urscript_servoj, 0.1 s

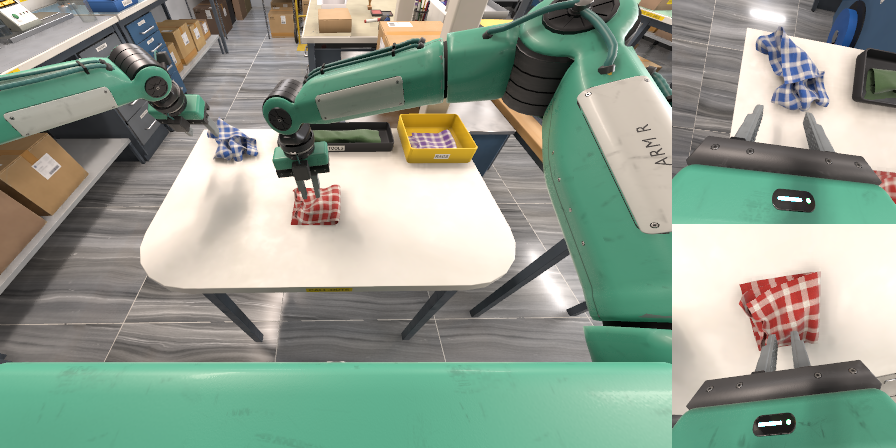R joints 108 4 -111 87 109 -78 75, 553 62 66, -1 -11 -99, 4 -99 11, 20. L joints 104 54 -104 92 78 -64 42, 730 359 120, 50 1 -86, -1 -100 -1, 60. Torso joints 525. Base. Head 0 52. Camera 130 2 489, 61 0 -79, 0 -100 0
servoj([1.8873, 0.0648, -1.9391, 1.5229, 1.9008, -1.3675, 1.3105]) # right
rq_move(208) # right
servoj([1.8106, 0.9454, -1.8137, 1.6129, 1.3533, -1.1106, 0.7314]) # left
rq_move(116) # left
set_torso([0.525])
set_base([0.000, 0.000, 0.0000])
set_head([-0.0005, 0.9082])

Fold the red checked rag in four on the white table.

servoj([1.8607, 0.1295, -1.9402, 1.5873, 1.8617, -1.2822, 1.3544]) # right
set_base([0.000, 0.000, -0.0001])
